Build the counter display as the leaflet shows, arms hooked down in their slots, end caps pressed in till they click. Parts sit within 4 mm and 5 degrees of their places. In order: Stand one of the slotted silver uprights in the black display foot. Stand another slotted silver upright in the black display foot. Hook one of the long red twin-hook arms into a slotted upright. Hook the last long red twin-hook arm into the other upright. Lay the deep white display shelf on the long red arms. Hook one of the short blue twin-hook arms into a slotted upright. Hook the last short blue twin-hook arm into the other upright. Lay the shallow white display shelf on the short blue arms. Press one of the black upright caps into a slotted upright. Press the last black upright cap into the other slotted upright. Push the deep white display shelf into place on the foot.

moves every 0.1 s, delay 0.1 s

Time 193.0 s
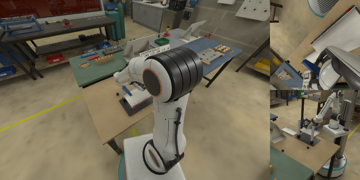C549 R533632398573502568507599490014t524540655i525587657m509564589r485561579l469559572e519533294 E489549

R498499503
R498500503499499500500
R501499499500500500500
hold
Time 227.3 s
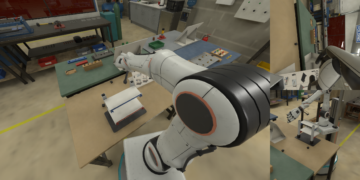C550 R479620411529568568409497541030t522529661i524599657m508562605r486557594l470556585e530531272 E489549

R462508500507479499500t501505495i500497500
R461509496505478499500
R456510493504476499500t500500499
R453511489503474499500t500501500
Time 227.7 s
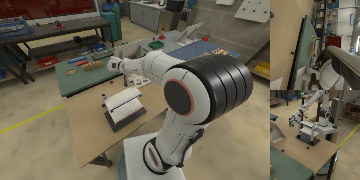C550 R460623411506560580400498509023t524535655i524596657m508562605r486557594l470556585e526532279 E489549

R454510486502473499500i500499499
R457512481500472499500t500502500
R459514478499472498500
R463517475498472497500
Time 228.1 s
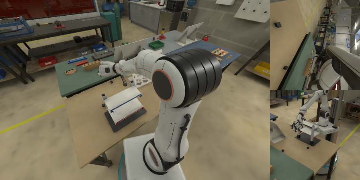C550 R439629404477558578405501470021t523536655i524596656m509562605r486557594l470556585e522534288 E489549

R468520472497472496500
R474525469495472495500
R480529468494473494500
R486532468493474492500
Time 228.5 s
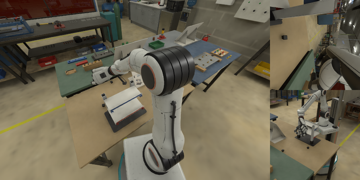C550 R424639390453564560425506434020t523537655i524596656m509562605r486557594l470556585e515538299 E489549

R492534468493474490500
R497534470493474489500
R500534471492474488500
R503533474492475487500
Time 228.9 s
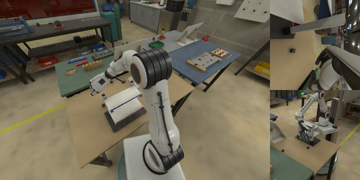C549 R422653377445577533456508410020t523537655i524596656m509562605r486557594l470556585e508545312 E489549

R505533476493475486500
R507533478495475485500
R507532481496476484500
R507529486497478485500
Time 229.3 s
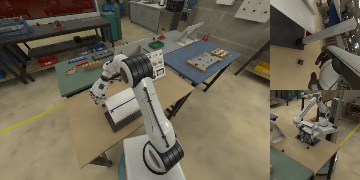C549 R424668366456589507494505400020t523537655i524596656m509562605r486557594l470556585e497557321 E489549

R506526490498481486500
R505520493499486489500
R503513495500491493500
R502506498500495496500
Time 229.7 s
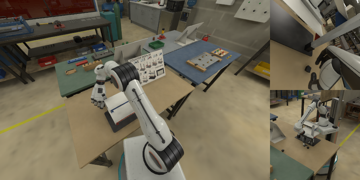C549 R428679361472596495520500402020t523537655i524596656m509562605r486557594l470556585e488567324 E489549

R502502499
hold
hold
hold
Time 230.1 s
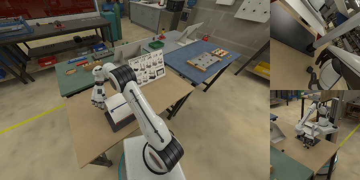C549 R428680361475597494523500403020t523537655i524596656m509562605r486557594l470556585e488568325 E489549

hold
hold
R500498498
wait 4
R501501501500499500500
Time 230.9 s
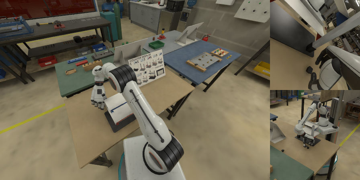C549 R428680361475597494523500403020t523537655i524596656m509562605r486557594l470556585e488568324 E489549

R502503502
R502504502500499499500
R501504501
R500504500
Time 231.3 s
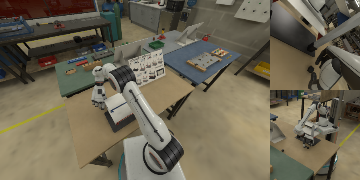C549 R428682362476597493524499403020t523537655i524596656m509562605r486557594l470556585e487570326 E489549

R501504500
R502504499
R501504499
R501504499
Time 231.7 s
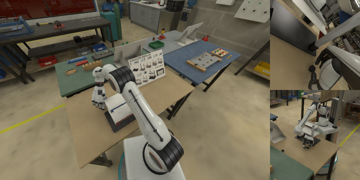C549 R428684362476597494524500403020t523537655i524596656m509562605r486557594l470556585e486571326 E489549

R501504500
R501504500
R501504499
R501503499
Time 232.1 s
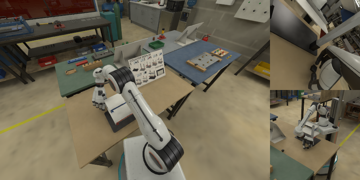C549 R428686362476597494524500403020t523537655i524596656m509562605r486557594l470556585e486572327 E489549

R501502499
hold
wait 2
Rt501505500i501494500
Rt501511500i501489500
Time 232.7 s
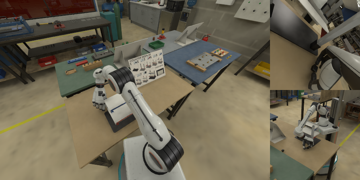C549 R428687362476597494524500403020t523537655i524596656m509562605r486557594l470556585e486572327 E489549

Rt501510500i501489500
Rt500508500i500495500
Rt500496499i500498499
Rt500499497i501494496m500500497r500501496l501500497
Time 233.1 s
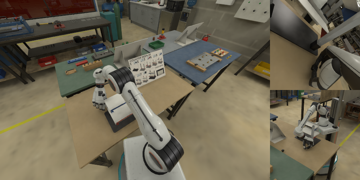C549 R428687362476597494524500403008t524546656i525588657m509561605r486557594l470556585e486572327 E489549

Rt501504496i502491495m500500495r500500496l501501496
Rt501507497m500500495r500500496
Rt501510497i501491497m500500495r500500496l501501496
Rm500500496r500500496
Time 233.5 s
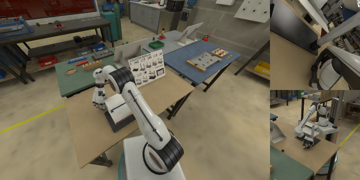C549 R428687362476597494524500403008t524543653i526585655m509561599r486557589l470557581e486572327 E489549

Rt501510497m500500496r500501496l500501497
Rm500500496r500501496l500501497
Rm500500496r500501496l500501497
R501498499m500501496r500501496l500501497
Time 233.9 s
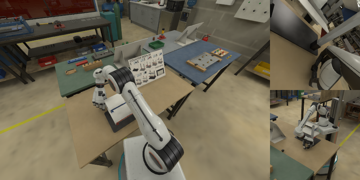C549 R428687362476597494524500403008t524544654i525585656m509562594r486558584l469558576e486572327 E489549

R501497499
R501492499i502490496m500502498r499502498l500501498
R501487499
R501480498500502500500
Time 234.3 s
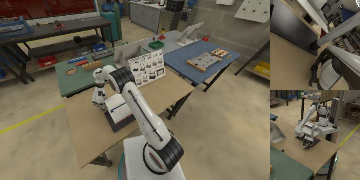C549 R428685362476597494524500403008t524544654i525585656m509563590r486560580l469559573e486570326 E489549

R500474495500505500500m500500499r500502499
R500467493500508499500
R500464490500510499500
R500463489500512499500
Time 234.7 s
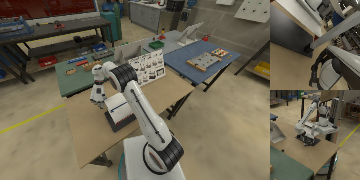C549 R428673360476597497515500401009t524544654i526585656m509564589r486561580l469560572e491561321 E489549

R501463488499513499500
R502463488499514499500
R502464489500514499500
R502464489500514499500
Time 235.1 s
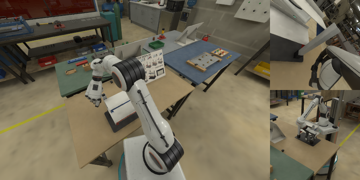C549 R428658355478598502495501400009t524544654i526585656m509564589r486561580l469560572e498550312 E489549

R503464488499515499500
R504466489499515500500
R505467490500515500500
R506467490501515500500
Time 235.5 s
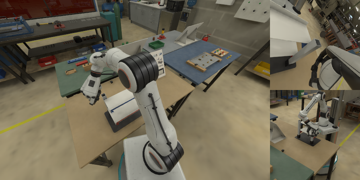C549 R429643351480598507472502404009t524544654i526585656m509564589r486561580l469560572e506541302 E489549

R506468489501516500500
R508469490500516501500
R509471491500516501500
R511471492501516501500
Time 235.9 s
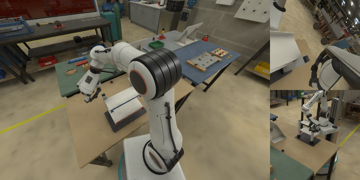C550 R430631345483598513450503413009t524544654i526585656m509564589r486561580l469560572e515535289 E489549

R513473492501516502500
R516477493501516503500
R520480495501517503500
R523485497500516502500
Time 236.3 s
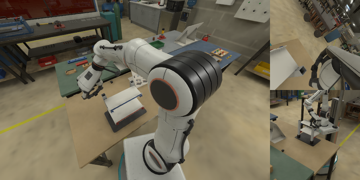C550 R436621343484597519430502429009t524544654i526585656m509564589r486561580l469560572e526531275 E489549

R525490500500514502500
R522497502500511502500
R518503502500508501500
R512506501499505500500t502510497
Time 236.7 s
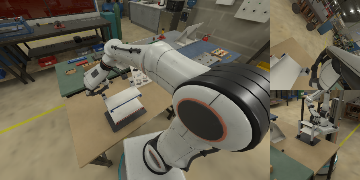C549 R445618343485596522417500444009t524544654i526585656m509564589r486561580l469560572e532530266 E489549

R505505501500502500500
R502504501
hold
hold
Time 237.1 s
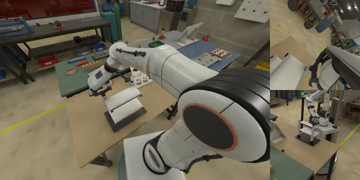C550 R447620343485596522415499447009t525544654i526585656m509564589r486561580l469560572e532530266 E489549

hold
R500501499
R500503499
R500504499500499500500
R500503499
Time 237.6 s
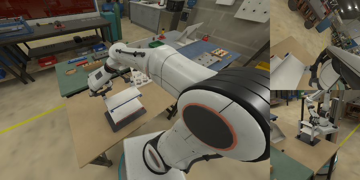C549 R447621343486596522416500446009t525544654i526585656m509564589r486561580l469560572e532530266 E489549

R500502499
R501502500
R501502500
R501502500
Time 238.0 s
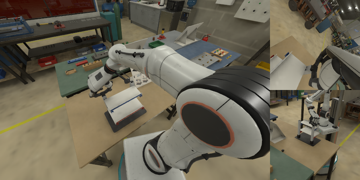C549 R447622343485596522416500446009t525544654i526585656m509564589r486561580l469560572e532530267 E489549

R501502499
R501502499
R501502500
hold
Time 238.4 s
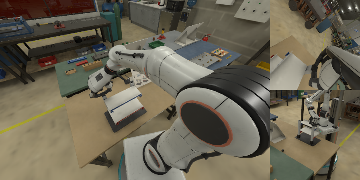C550 R447623343485596522416500446009t525544654i526585656m509564589r486561580l469560572e532530267 E489549

hold
hold
R501501500
R501502500
R501502500
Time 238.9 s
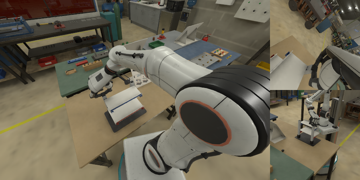C549 R447624343485596522416500446009t525544654i526585656m509564589r486561580l469560572e532530267 E489549

R501502500
R502503499
R502503500
R501503500
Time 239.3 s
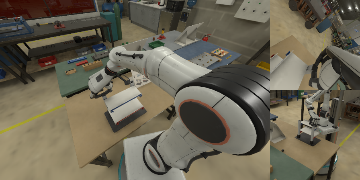C549 R447625343485596522416500446009t525544654i526585656m509564589r486561580l469560572e532530267 E489549

R501505500
Rt502509497
R501505500
hold
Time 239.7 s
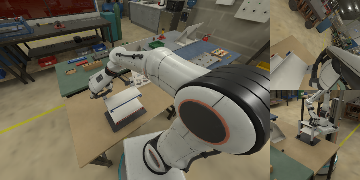C549 R447625343485596522416500446009t525544653i526585656m509564589r486561580l469560572e531530267 E489549

R501505500
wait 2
R502503500
R502501499
R502499499
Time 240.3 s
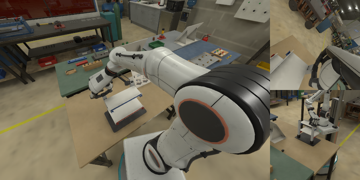C549 R447625343485596522416499446009t525544654i526585656m509564589r486561580l469560572e531530267 E489549

R501498500
R501498500
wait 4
R502498500
hold
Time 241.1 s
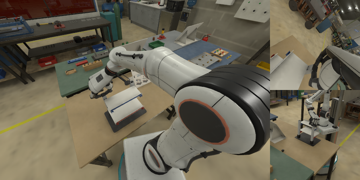C550 R447625343485596522416499446009t525544654i525585657m509564589r486561580l469560572e532530267 E489549

hold
Rt502507498i501492496
Rt500502499i500497499
Rt500499500i500501500
Rt500499500
Rt500498500i500502500
Rt500498500i500502500
Rt499495499i499507499m500499503r500499502l500499502
Rt499497500i499507499m500499508r500500505l500500504
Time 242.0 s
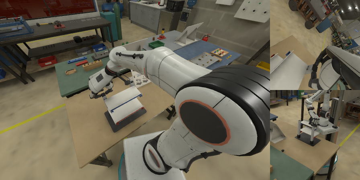C549 R447625343485596522416500446015t525540654i525590657m509563590r486561580l469559573e532530267 E489549

Rt500499500i499504500m500498510r500497508l500498505
Rm500499510r500499504l501497508
Rm500500507r500496506
Rm500501505r500497505l501498504
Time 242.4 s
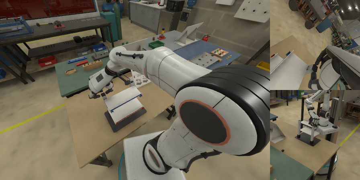C550 R447625343485596522416500446017t524539654i524594657m509561602r486558588l469556582e532530267 E489549

Rl501500502
Rr500500503l501500502
Rm500500501r500501502
R501499500t500498501i500502500
R501496500
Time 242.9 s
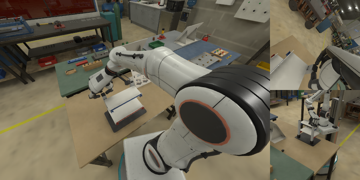C550 R447625343485596522416500446018t525539654i524595657m509562605r486557593l470556584e532530267 E489549

R501491500500501501500
R500487502500503502500
R498486507500507502500
R494490515499512504500
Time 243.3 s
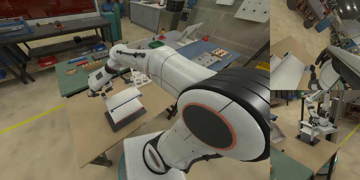C549 R446620345485596523413498450020t524537655i524596657m509562605r486557593l470556584e533530265 E489549

R491495522499517506500
R489503529498522508500
R488510534497526509500
R489516538497528509500
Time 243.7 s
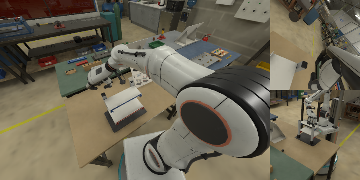C549 R441621357482596524403487481020t524537655i524596657m509562605r486557593l470556584e531530268 E489549

R491519538497528508500
R492522537497528507500
R492524538497529507500
R494524537497529506500
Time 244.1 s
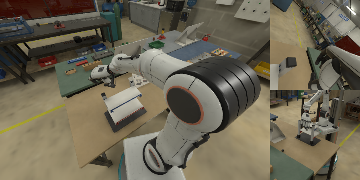C550 R436630374483596524405477523020t524537655i524596657m509562605r486557593l470556584e527531275 E489549

R495524536497530505500
R495523535497530504500
R496523534497530504500
R496522534497530504500
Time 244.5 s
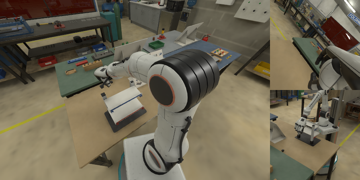C550 R434642390488596523427475563020t524537655i524596657m509562605r486557593l470556584e519533285 E489549

R497520532497529503500
R497518531497529502500
R497517531497530502500
R498519530497530502500
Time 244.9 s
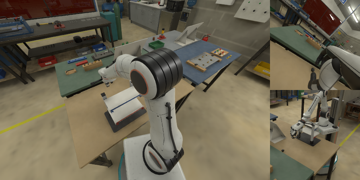C549 R435651405494598520462479590021t524537655i524596657m509562605r486557593l470556584e509538297 E489549

R498520528497529502500
R499521526497529502500
R500521525498529502500
R501521524498529502500
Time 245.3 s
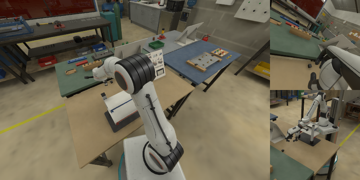C549 R434660417498599516505484599021t524537655i524596657m509562605r486557593l470556584e497548308 E489549

R501521524497529502500
R501522522497529503500
R502522521498528503500
R503521520498526504500
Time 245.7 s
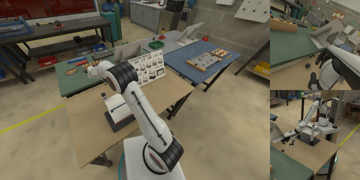C549 R435669428499599511547490588021t524537655i524596657m509562605r486557593l470556584e486564319 E489549

R503521518497525505500
R504518515498522505500
R504515512499518504500
R503511508499512504500
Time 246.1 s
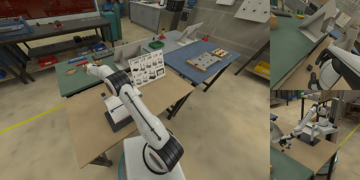C549 R436678434495600509574498567021t524537655i524596657m509562605r486557593l470556584e481581328 E489549

R502507504499507503500
hold
R501500500500501500500
hold
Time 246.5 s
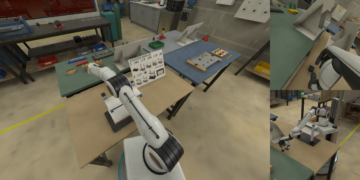C549 R436680436493599508579500562021t524537655i524596657m509562605r486557593l470556584e480585330 E489549

R501499499
hold
R501500501
R501501503500499500500
R502502504
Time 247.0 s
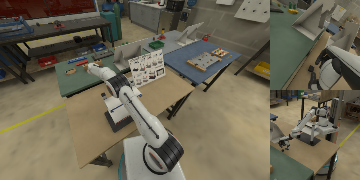C549 R436680436493599508579500562021t524537655i524596657m509562605r486557593l470556584e480586331 E489549

R502502503
R501502503500499501500
R501501503
R501502502
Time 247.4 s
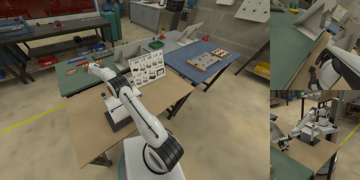C549 R436682438493599507578501563021t524537655i524596657m509562605r486557593l470556584e480587332 E489549

R501503501
R501504499
R501504499
R501504499
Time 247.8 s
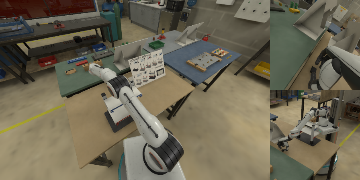C549 R436683438493599507578501563021t524537655i524596657m509562605r486557593l470556584e480589332 E489549

R501504500
R502503499
R502503499
R501503499
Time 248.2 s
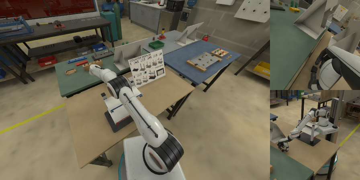C549 R436686438493599507578501563021t524537655i524596657m509562605r486557593l470556584e480589332 E489549

R501504499
R501503499
R501502499
hold
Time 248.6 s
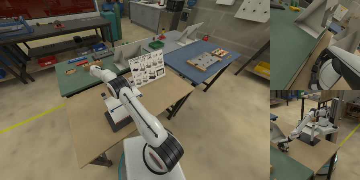C549 R436687438493599508578501563021t524537655i524596657m509562605r486557593l470556584e480590332 E489549

hold
R501499500
hold
Rt500504500i500497500
